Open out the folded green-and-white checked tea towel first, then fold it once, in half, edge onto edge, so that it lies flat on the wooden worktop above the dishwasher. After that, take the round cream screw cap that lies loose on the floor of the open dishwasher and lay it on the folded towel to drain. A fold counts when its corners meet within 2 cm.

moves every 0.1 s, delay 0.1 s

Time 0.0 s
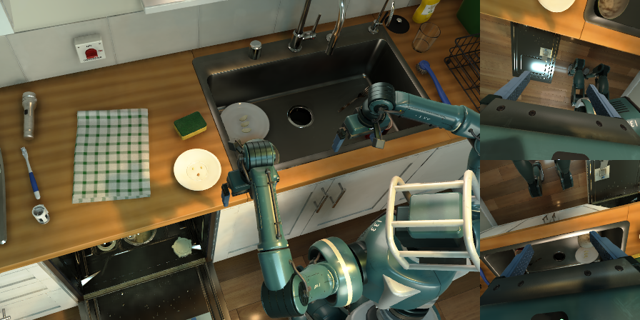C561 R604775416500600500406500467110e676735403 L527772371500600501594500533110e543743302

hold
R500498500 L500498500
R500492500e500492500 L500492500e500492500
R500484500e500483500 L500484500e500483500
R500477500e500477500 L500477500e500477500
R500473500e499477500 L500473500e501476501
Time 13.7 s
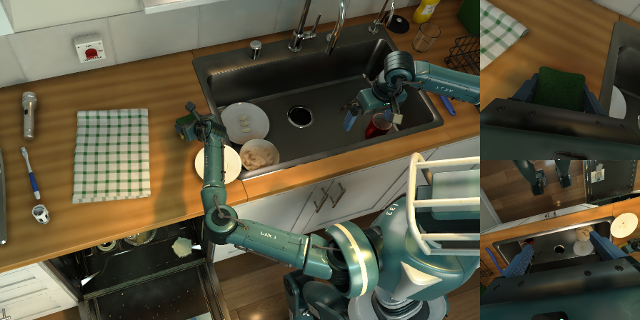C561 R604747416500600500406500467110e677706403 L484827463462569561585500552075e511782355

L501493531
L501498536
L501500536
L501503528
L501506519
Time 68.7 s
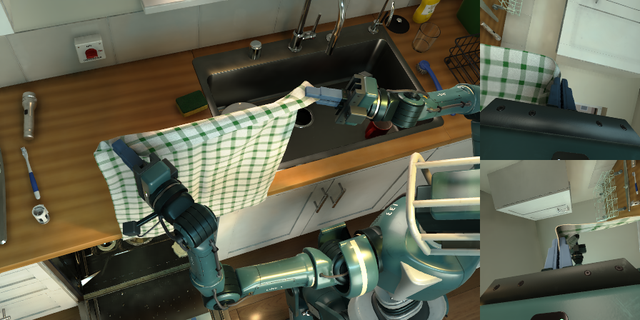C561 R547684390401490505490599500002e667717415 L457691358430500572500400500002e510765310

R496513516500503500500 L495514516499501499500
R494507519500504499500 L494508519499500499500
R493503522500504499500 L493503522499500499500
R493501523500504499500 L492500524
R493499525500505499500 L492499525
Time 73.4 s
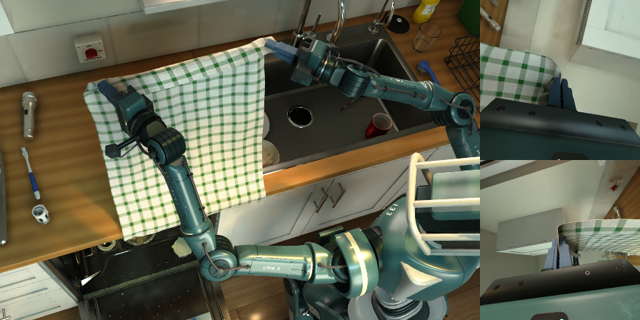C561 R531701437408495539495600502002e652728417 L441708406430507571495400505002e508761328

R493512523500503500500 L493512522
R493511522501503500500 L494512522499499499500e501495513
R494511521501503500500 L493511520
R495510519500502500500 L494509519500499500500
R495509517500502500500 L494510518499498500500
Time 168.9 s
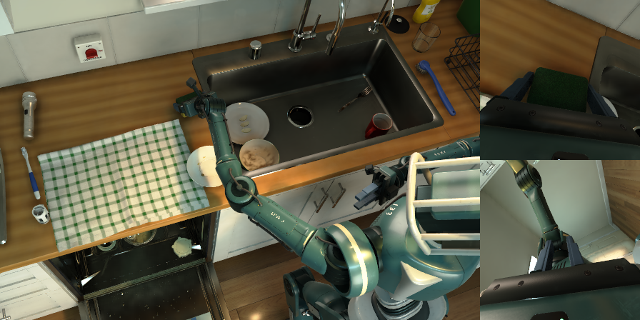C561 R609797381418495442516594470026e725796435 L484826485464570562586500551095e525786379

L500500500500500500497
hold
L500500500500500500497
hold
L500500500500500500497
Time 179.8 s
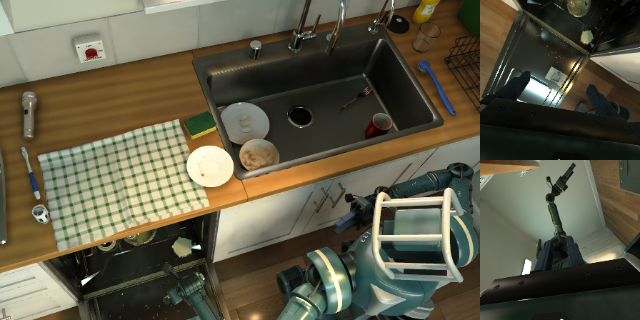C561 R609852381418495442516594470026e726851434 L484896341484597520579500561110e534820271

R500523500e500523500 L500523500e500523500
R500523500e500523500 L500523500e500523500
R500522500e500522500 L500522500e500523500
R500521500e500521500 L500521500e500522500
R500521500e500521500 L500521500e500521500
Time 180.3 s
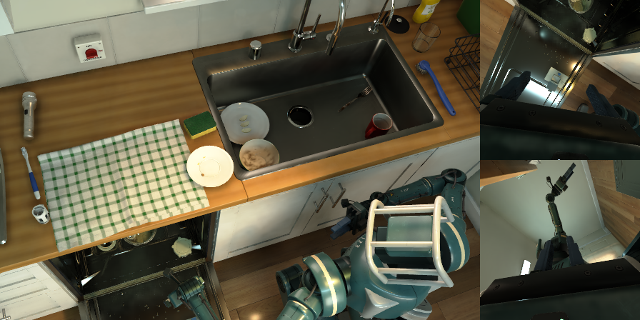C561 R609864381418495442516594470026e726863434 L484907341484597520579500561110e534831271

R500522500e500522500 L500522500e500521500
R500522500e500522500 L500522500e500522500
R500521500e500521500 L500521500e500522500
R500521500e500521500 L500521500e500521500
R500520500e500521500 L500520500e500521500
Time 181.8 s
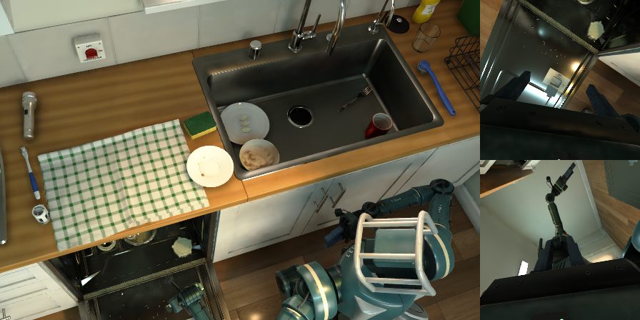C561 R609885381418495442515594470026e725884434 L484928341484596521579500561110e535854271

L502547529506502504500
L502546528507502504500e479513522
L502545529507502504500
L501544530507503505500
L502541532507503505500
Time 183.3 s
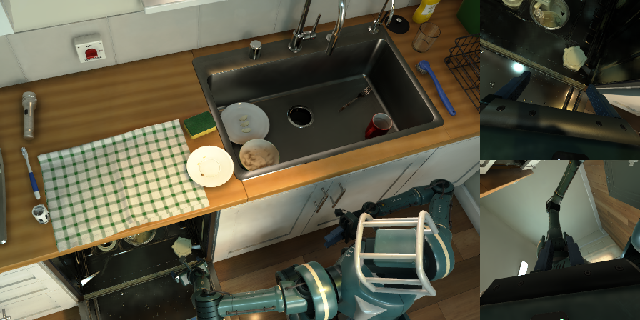C561 R609885381418495442516594470026e726884434 L484983388469581550585500553110e508871321

L500529535506501504500
L498526527
L496523520502500501500
L496522517
L496518512500500500500
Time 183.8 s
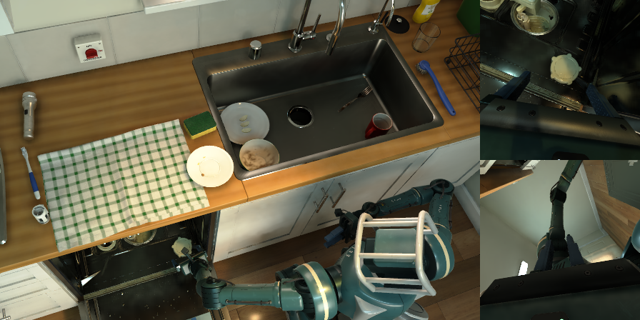C561 R609885381418495442516594470026e726884434 L483997403466575556585500552110e512889335

L498509507
hold
hold
hold
L497508509500501500500
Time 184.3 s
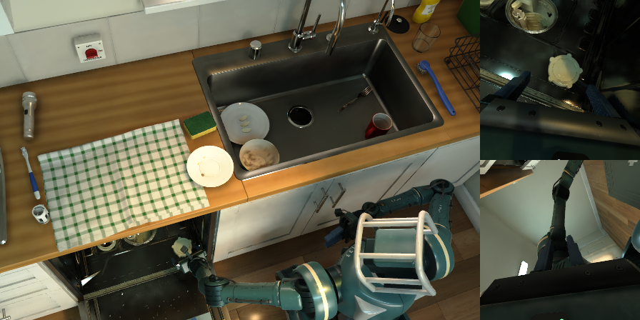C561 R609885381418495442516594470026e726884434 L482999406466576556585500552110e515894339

L495516517
L496520520500501500500
L495517518
L496513517501501500500
L495512513500500501500
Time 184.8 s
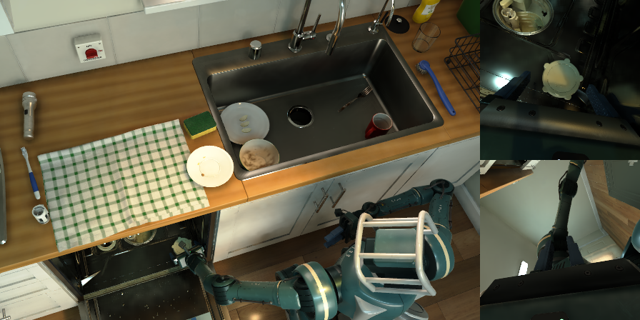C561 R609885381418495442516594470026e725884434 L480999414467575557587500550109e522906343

L492510511
L494513506
L499511500500499500500
hold
L500503499499500500500
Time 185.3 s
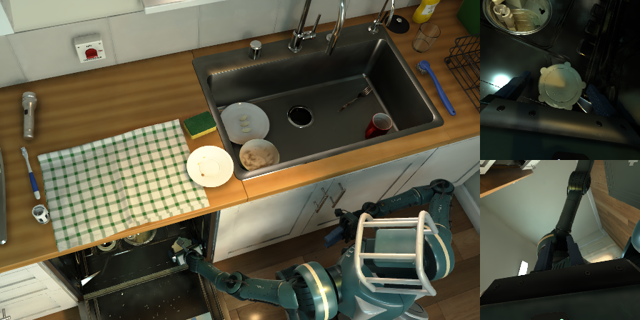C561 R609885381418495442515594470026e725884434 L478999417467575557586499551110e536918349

hold
hold
L501502499499500502494
hold
L499502498499500501494
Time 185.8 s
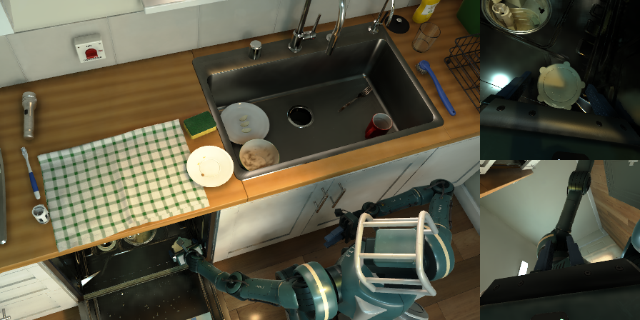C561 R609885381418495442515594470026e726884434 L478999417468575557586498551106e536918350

L498503498499501501494
L497502497498500502494
L496502496498500502494
L495502496498500502494
hold
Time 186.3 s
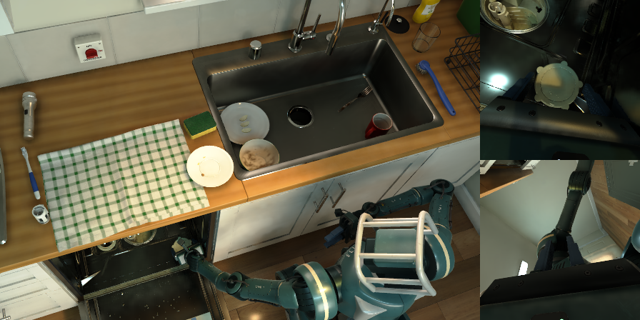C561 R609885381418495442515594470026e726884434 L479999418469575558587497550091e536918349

L495502496498499503494
hold
hold
hold
L493495499498500503494
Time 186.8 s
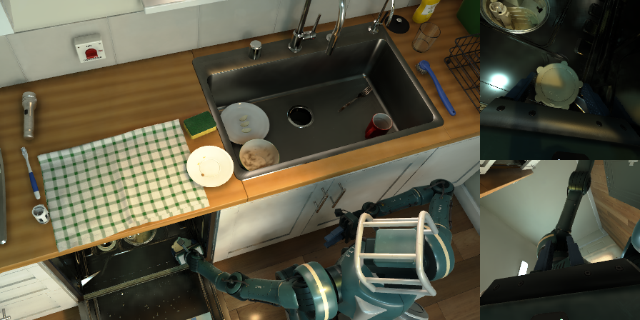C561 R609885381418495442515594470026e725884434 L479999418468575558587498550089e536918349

L494490498
L498486500500500501500
L502489497
L503489498
L502488495e476469505
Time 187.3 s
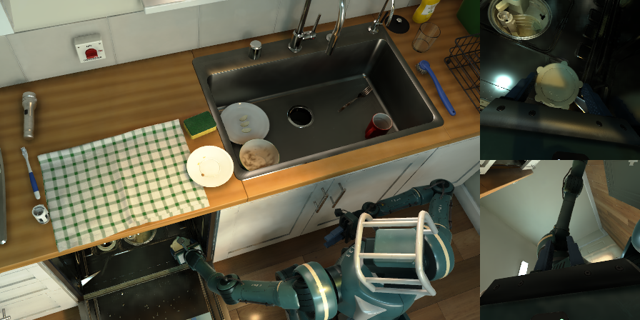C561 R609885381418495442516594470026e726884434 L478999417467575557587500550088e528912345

L500484491e476465505
L500483487
L500488490
hold
hold
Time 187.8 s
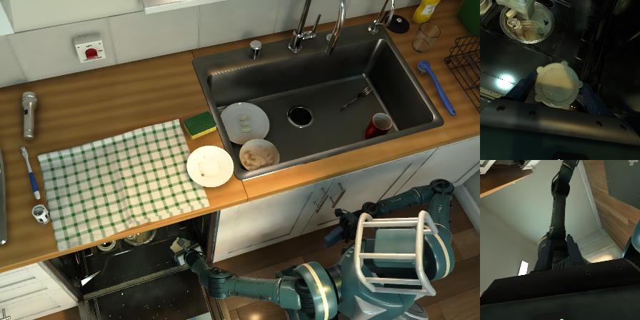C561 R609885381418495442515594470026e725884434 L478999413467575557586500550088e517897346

hold
hold
L503489485500499500500
L505477470500498500500e480467476
L504470460500497500500
L505470461500497500500
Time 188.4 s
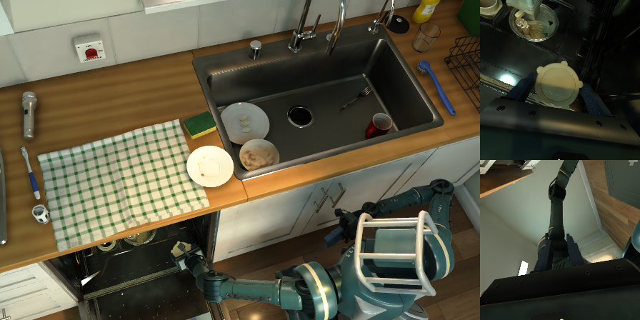C561 R609885381418495442515594470026e725884434 L479996407466575556586500552088e513890341

L504466461500496500500
L503463459500494500500
L502461459500493500500
L501461459500493499500
L501460461500493499500
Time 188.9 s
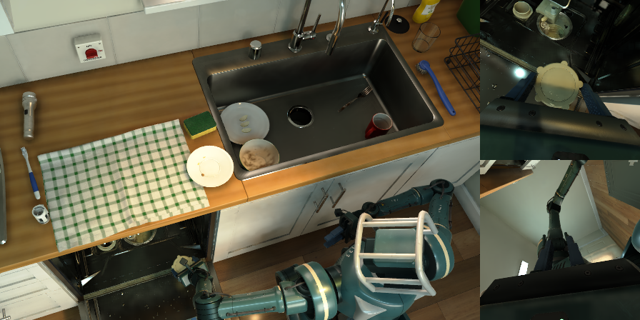C561 R609885381418495442515594470026e725884434 L482976384460575552580500560088e508872320

L500458462500493500500
L499456466500492500500e518475446
L498454469500491500500e523478450
L498451473500491500500e524474458
L496449475500490501500
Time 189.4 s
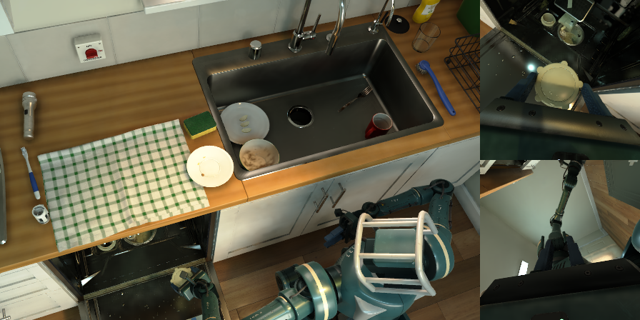C561 R609885381419495442516594470026e725884434 L483953366454576546570500571088e517858293

L495447478500490501500
L494446481500489500500
L494445482500489500500
L495445482500489500500
L495445481501489500500
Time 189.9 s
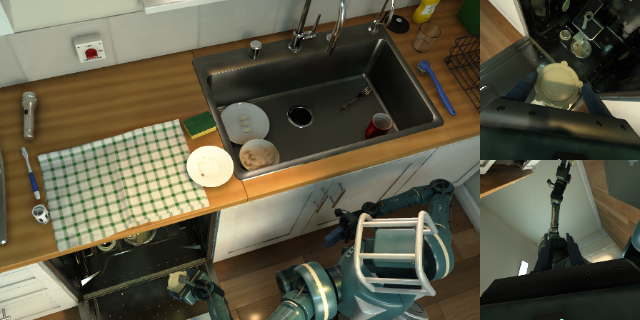C561 R609885381419495442515594470026e725884434 L481925355445576536555500583088e530840279

L494445481501489500500
L494445481500489500500
L495449483500490500500
L497467490
L498487496
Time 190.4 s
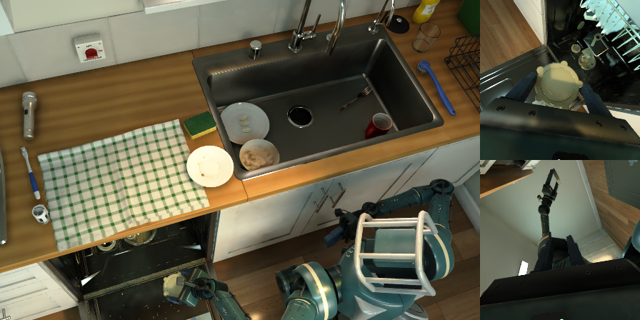C561 R609885381418495442515594470026e725884434 L479900346440576526540500591088e546818278

L499500500500499500500
hold
L500500500500500500500
hold
hold
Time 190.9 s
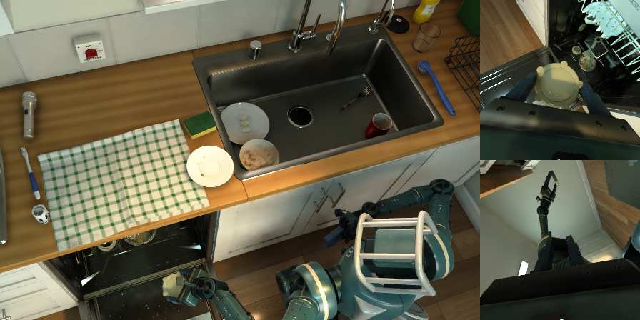C561 R609885381418495442516594470026e725884434 L478896345440576525539500592088e548815279

hold
R500498500 L500499500
R500495500e500494500 L500495500e499498497
R500490500e500490500 L500490500e499493497
R500487500e500486499 L500487500e499487499
R500484500e500483500 L501484500e499483500
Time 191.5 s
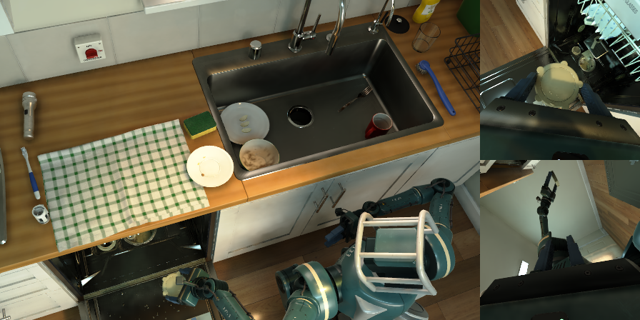C561 R609882381418495442515594470026e725882434 L478894345440576525539500592088e548814278

R500480500e500479500 L501480500e500480500
R500477500e500477500 L500477500e501477500
R500474500e500475501 L499474500e503475501
R500473500e500475501 L499473500e504474501
R500476500e500478500 L500476500e502477501
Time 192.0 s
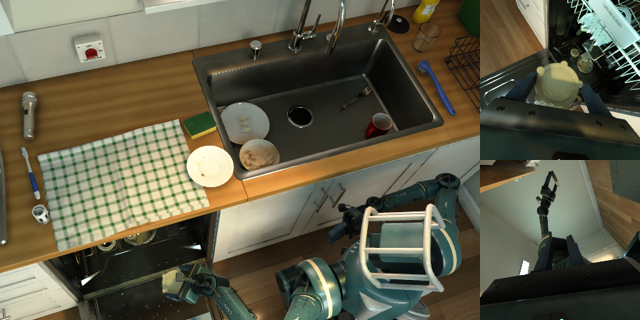C561 R609871381418495442516594470026e725871435 L478883345440576525539500592088e549803279

R500479500e500479500 L500478500e500479500
R500480500e500479500 L500479500e500479499
R500479500e500479500 L500479500e500479500
R500480500e500480500 L500480500e500480500
R500480500e500481500 L500480500e500480500
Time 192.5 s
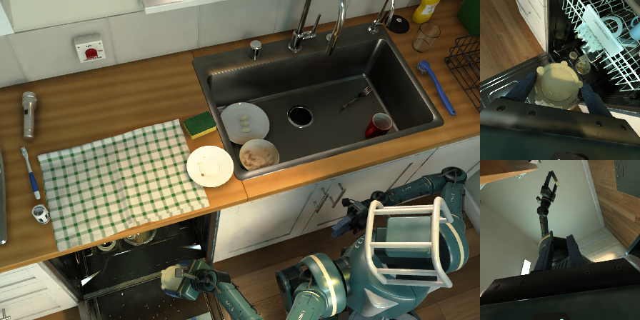C561 R609859381418495442516594470026e725860435 L478871345440576525539500592088e549791279

R500481500e500481499 L500480500e500480500
R500479500e500479500 L500479500e500479500
R500479500e500479500 L500479500e500479500
R500479500e500479500 L500479500e500480500
R500480500e500480500 L500480500e500480500
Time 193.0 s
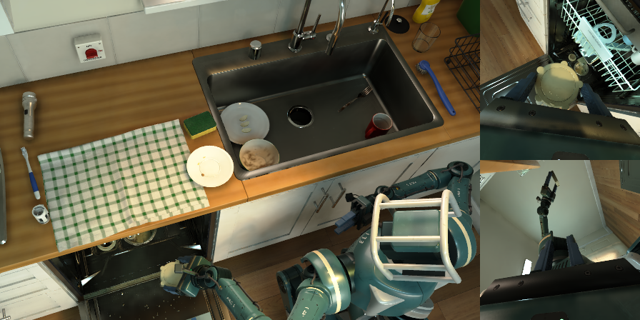C561 R609850381418495442516594470026e725849435 L478862345440576525539500592088e549780279

R500480500e500480500 L500480500e500480500
R500480500e500480500 L500480500e500480500
R500480500e500480500 L500480500e500480500
R500480500e500480500 L500479500e500480500
R500480500e500480500 L500480500e500480500
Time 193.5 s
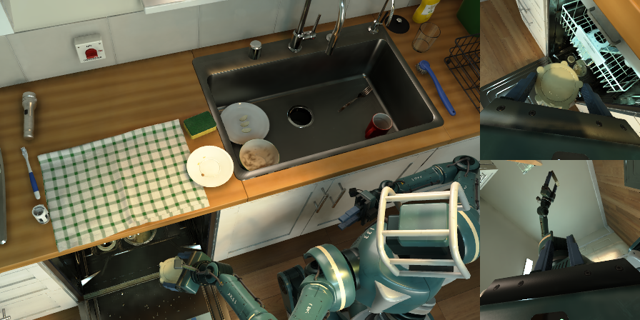C561 R609838381418495442516594470026e725838435 L478850345440576525539500592088e549770279

R500480500e500480500 L500480500e500480500
R500480500e500481500 L500481500e499480500
R500480500e500480499 L500480500e499480499
R500480500e500479499 L501479500e499479499
R500477500e500477500 L500477500e500477500
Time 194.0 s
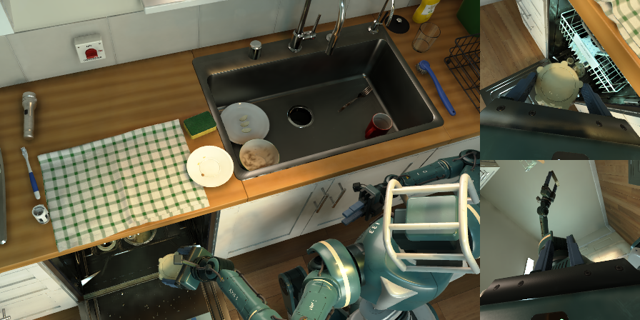C561 R609828381418495442515594470026e725828435 L478839345440576525539500592088e549759279

R500477500e500477500 L500477500e500477500
R500477500e500477500 L500477500e500477500
R500478500e500478500 L500477500e500478500
R500478500e500478500 L500478500e500478500
R500478500e500478500 L500478500e500478500
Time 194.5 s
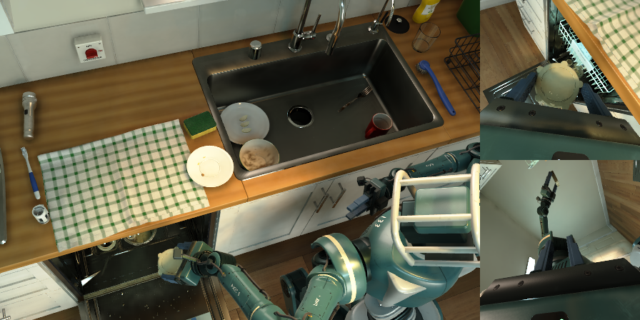C561 R609816381418495442516594470026e725816435 L479828345440576525539500592088e549747279

R500477500e500478500 L500477500e500477500
R500477500e500478500 L500477500e500478500
R500479500e500479500 L500479500e499479500
R500482500e500481499 L500482500e498481499
R500487500e501484498 L500486500e496485498
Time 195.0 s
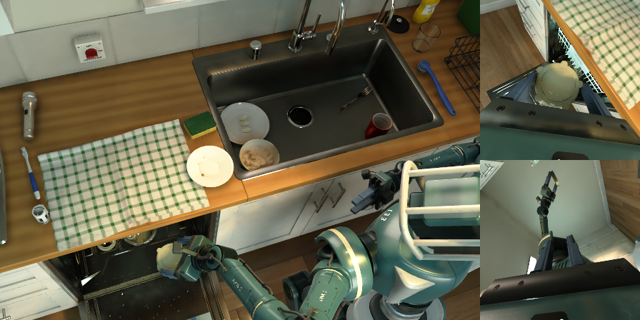C561 R609804381418495442516594470026e725804435 L479816345440576525539500592088e549736279

R500490500e500489499 L500490500e498490499
R500494500e500493500 L500495500e499494500
L500498500
hold
hold
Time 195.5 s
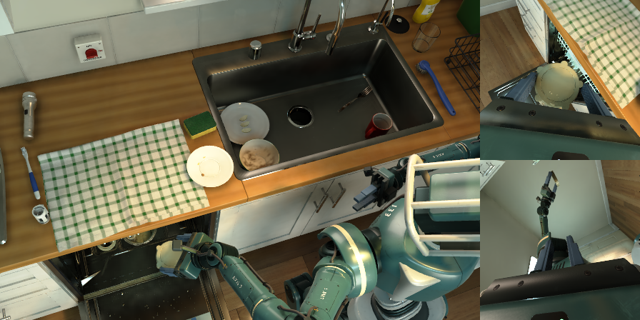C561 R609800381418495442516594470026e725799434 L478812345440576525539500592088e548731278

hold
L495500522500502500500
L489501544500504500500
L486503556500505500500
L486502556501505500500
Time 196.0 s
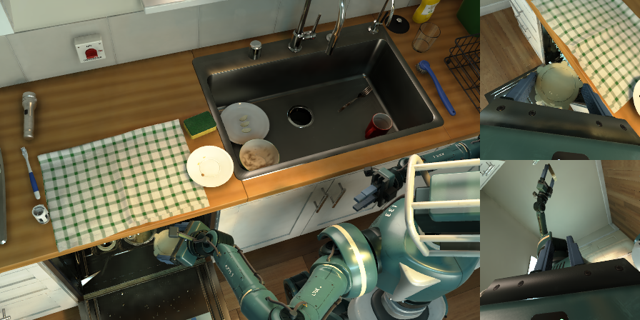C561 R609800381418495442516594470026e725799434 L475812356441576527542500591088e541733282

L487501555501505501500
L487502555500505501500
L486502556500505501500
L486502555501505500500
L487502554501506500500
